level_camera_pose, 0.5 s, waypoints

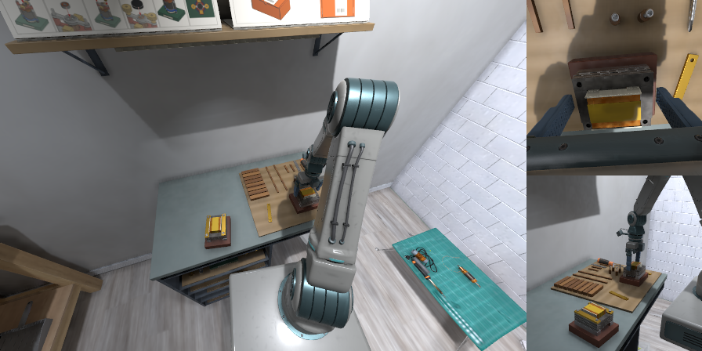R 205 656 510, -1 100 1, 95 0 30, 104. Base. Camera 748, 0 73 68, 100 0 0
R551664378499600501595500530104 B500500500

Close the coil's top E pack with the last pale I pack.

R551654388499600501587500549104
